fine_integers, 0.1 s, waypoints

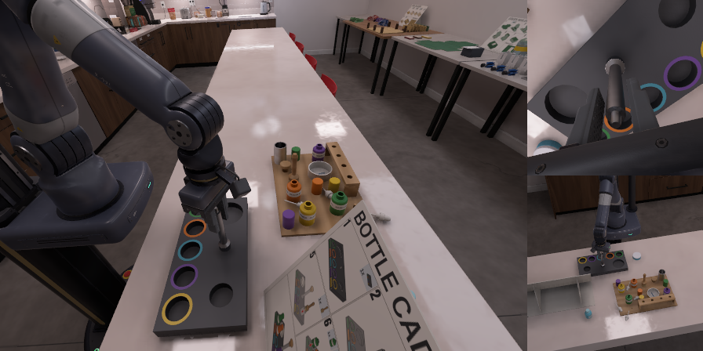R 435 -165 129, 0 0 -100, -45 -89 0, 26. Base. Camera 527 -490 508, 2 77 -63, 100 -6 -4
43526,-16469,12943,30543,-7190,-12,2630,0,0,0

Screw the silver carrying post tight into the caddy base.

43577,-16529,12911,31169,3713,-20,2629,3,8,4
